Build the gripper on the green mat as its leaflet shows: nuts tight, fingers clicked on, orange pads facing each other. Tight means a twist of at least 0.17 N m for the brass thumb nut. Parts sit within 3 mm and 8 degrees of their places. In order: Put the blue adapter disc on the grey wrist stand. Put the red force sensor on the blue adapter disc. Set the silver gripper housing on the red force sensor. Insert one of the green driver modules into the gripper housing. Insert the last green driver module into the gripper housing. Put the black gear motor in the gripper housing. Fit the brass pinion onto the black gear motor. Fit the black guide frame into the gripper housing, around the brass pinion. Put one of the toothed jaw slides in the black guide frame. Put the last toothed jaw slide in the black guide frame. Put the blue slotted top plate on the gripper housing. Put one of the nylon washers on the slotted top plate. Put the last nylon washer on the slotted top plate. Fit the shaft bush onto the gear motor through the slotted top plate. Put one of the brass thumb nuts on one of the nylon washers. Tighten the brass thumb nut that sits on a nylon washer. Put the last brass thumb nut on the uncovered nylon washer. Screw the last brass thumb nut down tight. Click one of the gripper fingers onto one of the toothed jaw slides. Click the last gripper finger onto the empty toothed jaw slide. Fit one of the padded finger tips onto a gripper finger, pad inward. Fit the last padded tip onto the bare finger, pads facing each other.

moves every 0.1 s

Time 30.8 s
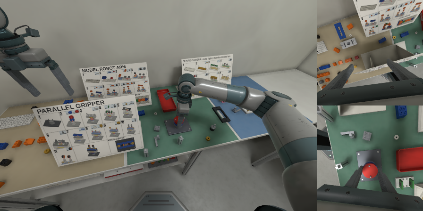C546 R530639354500600500504500600055e610579327 L390578344500600500600500506128e342536279 E500546

R501501499
hold
hold
hold
R502485499 L492510504500489500460
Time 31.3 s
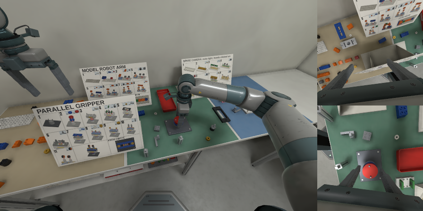C546 R530639354500600500504500600074e610579327 L390578344500600500600500506128e342536278 E500546

R505469499 L481522510500477500460
R517450498 L468537517500462500460
R532441496e528455493 L459547521500452500486
R551441493e542449482 L454552524501446500500
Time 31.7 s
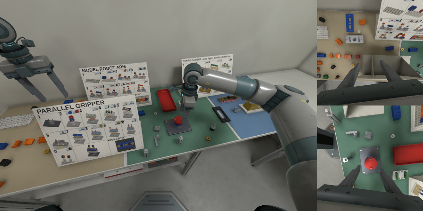C546 R536624353500600500504500600074e614572327 L380589350501600499589500545076e341540277 E500546

R564445491e552452471 L452555525501444501500
R572451489e555463462 L452555526501443501500
R576454489 L452556526501443501500
R577455490 L452555526501443501500
